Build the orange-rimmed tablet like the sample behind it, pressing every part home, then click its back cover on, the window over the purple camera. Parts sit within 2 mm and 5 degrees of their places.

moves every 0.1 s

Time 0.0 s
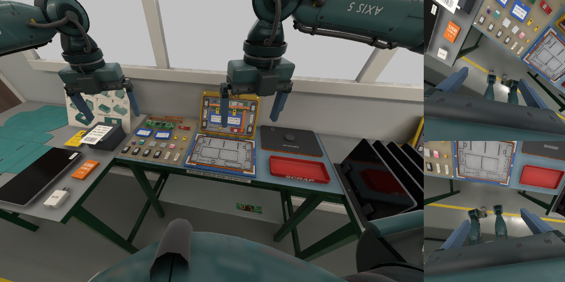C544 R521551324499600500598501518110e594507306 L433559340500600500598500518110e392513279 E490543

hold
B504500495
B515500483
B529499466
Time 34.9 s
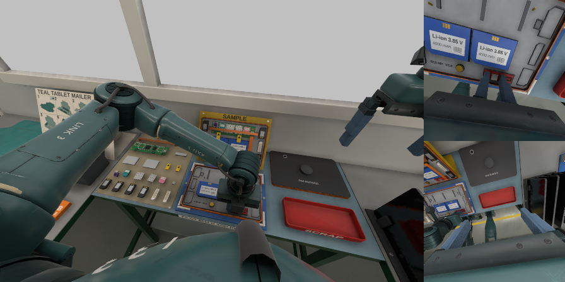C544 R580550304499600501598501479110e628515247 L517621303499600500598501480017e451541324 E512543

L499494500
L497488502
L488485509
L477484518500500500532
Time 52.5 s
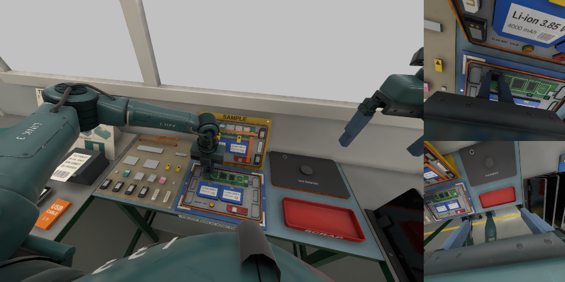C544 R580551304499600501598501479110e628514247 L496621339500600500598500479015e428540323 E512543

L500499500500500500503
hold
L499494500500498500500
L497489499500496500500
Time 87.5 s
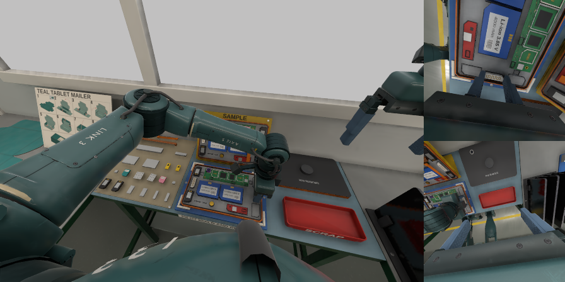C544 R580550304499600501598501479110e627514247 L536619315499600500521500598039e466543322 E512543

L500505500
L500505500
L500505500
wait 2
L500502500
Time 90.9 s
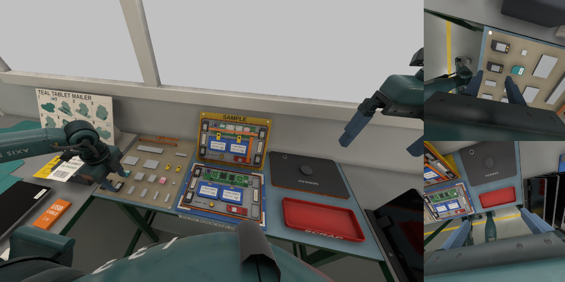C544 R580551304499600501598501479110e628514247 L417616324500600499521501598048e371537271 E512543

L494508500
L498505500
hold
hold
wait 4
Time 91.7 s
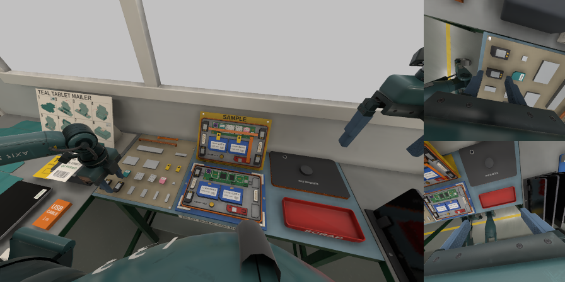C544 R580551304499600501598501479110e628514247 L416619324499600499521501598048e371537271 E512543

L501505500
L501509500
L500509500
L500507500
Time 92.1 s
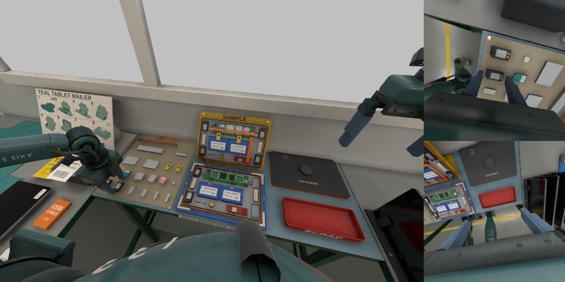C544 R580551304499600501598501479110e628514247 L416622324499600499521501598048e371537272 E512543

L500505500
hold
L500501500
L500500500500500500488
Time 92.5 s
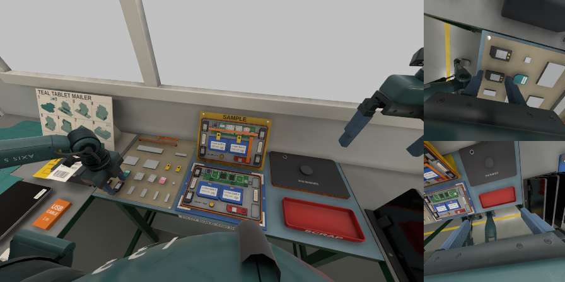C544 R580551304499600501598501479110e628514247 L416623324499600499521501598048e372537272 E512543

L500500500
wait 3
L500500500500500500496
hold
hold
L500496500
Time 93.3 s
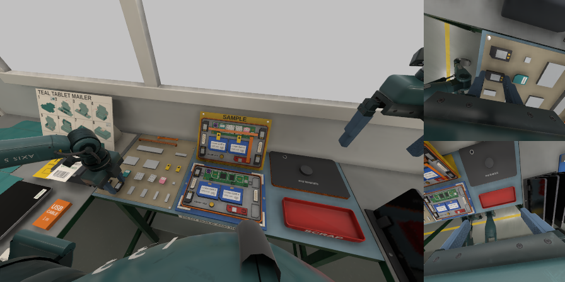C544 R580551304499600501598501479110e628514247 L416623324499600499521501598039e372537272 E512543

L502491499
L511484498
L523481496
L538484493
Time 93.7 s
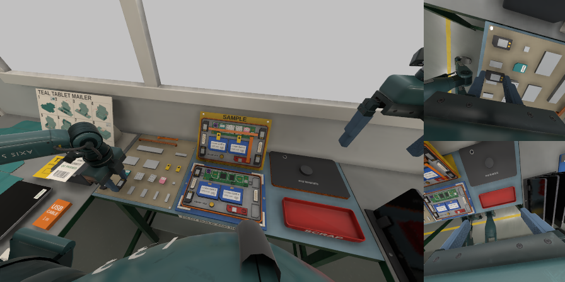C544 R580551304499600501598501479110e628514247 L422616322499600499521501598039e372537273 E512543

Re500500499 L551490491e513495533
L558495490e520493543
L559498490e527493548
L559500489
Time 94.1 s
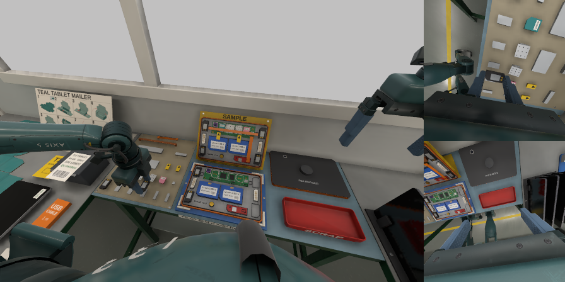C544 R580550304499600501598501479110e627514247 L446614318498600499521501598039e380534289 E512543

L559500489
L559500489
L559500489e548501543
L559500489e554500540
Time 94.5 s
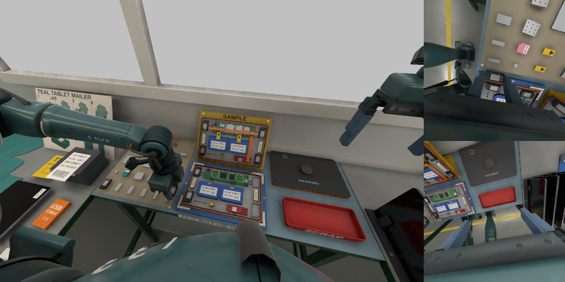C544 R580550304499600501598501479110e627514247 L471613314498600499521501598039e398534309 E512543

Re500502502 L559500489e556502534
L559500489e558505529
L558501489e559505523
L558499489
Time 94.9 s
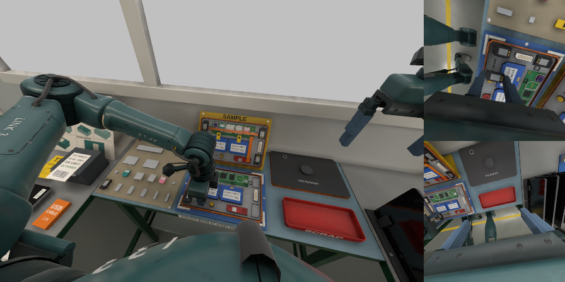C544 R580551304499600501598501479110e628515247 L492614310498600499521501598039e423535322 E512543

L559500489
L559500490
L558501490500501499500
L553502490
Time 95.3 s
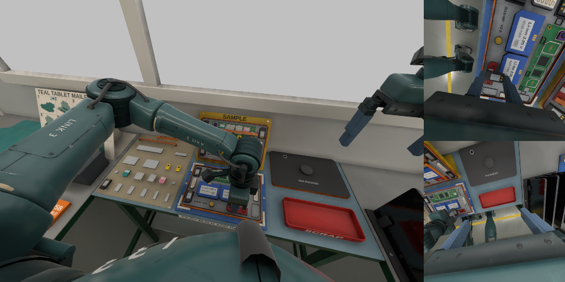C544 R580551304499600501598501479110e628515247 L520614305499600499521501598039e449539325 E512543

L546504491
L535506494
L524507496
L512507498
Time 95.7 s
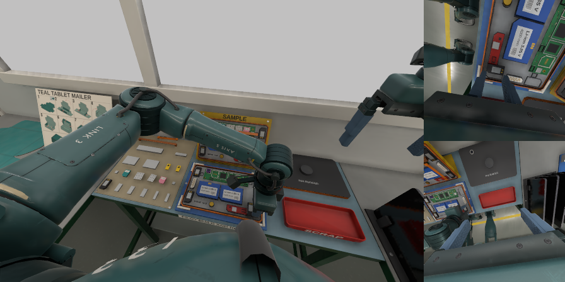C544 R580551304499600501598501479110e628515247 L533617303499600500521501598035e464542322 E512543

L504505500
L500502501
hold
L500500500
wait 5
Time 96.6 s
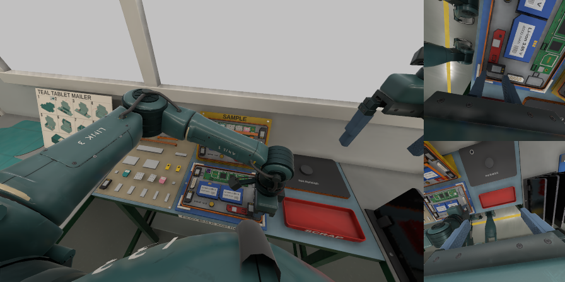C544 R580551304499600501598501479110e628515247 L534618303499600500522501598035e465543322 E512543

L496498501500499500513
L492496501
L490496502500499500500
L492498501500499500500
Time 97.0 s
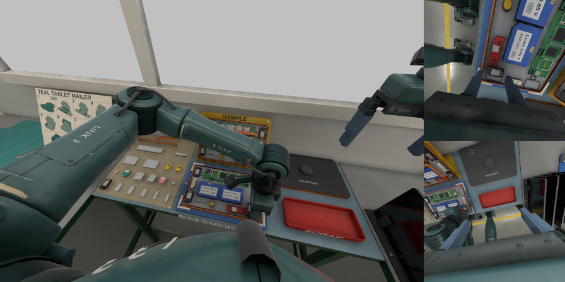C544 R580551304499600501598501479110e628515247 L531616303499600500520500598048e462542323 E512543

L495500501
hold
hold
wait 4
L500504500
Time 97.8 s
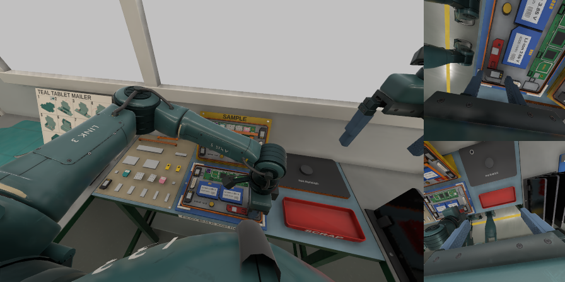C544 R580551304499600501598501479110e628515247 L530616303499600500520500598048e461542323 E512543

L500508500
L500509500
L500507500
L500505500
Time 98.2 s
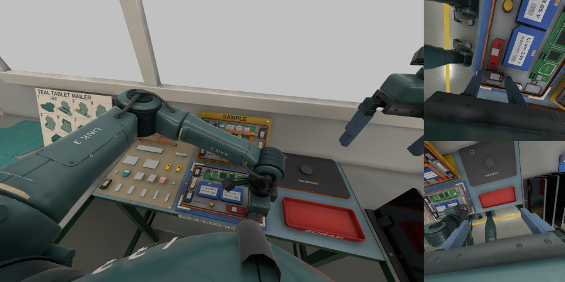C544 R580551304499600501598501479110e628515247 L530620303499600500520500598048e461544323 E512543

L500503500
hold
hold
L500500500500500500488
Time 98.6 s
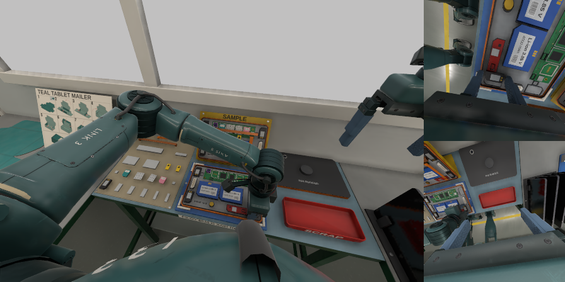C544 R580551304499600501598501479110e628515247 L530620303499600500520501598048e462544323 E512543

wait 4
L500500500500500500496
hold
hold
L500496500
L501491500
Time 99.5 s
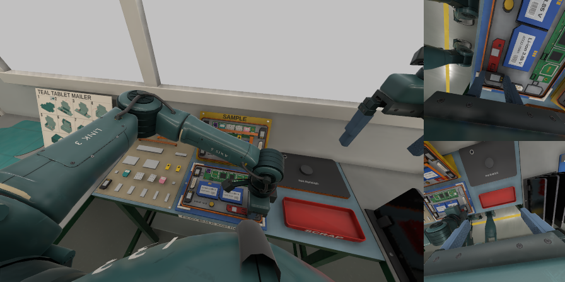C544 R580551304499600501598501479110e628515247 L530620303499600500520501598039e462544323 E512543

L504488499
L507488498500501500500
L509495499
L508502500500501500500
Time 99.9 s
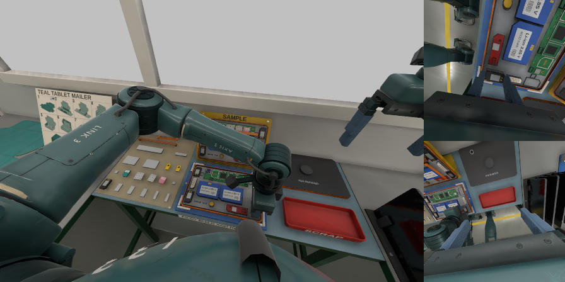C544 R580551304499600501598501479110e628515247 L532616303499600500521500598039e463542322 E512543

L505507499
L502507500
hold
hold
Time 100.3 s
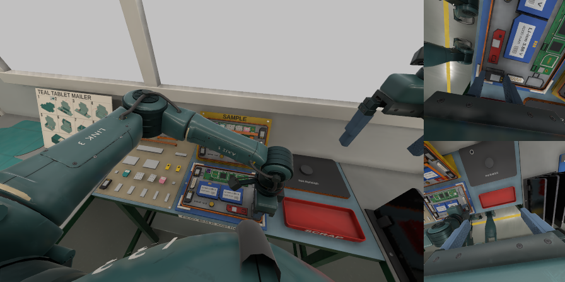C544 R580551304499600501598501479110e628515247 L534618303499600500521501598039e465543322 E512543

hold
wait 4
L500503499
L499506499
L499506499
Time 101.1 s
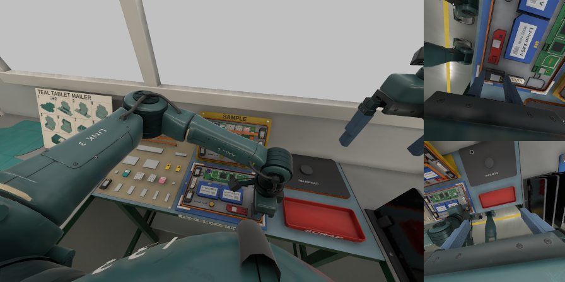C544 R580551304499600501598501479110e628515247 L534619303499600500521500598039e465544322 E512543

L500504500
L500503500
L500503500
L500502500
L500502500
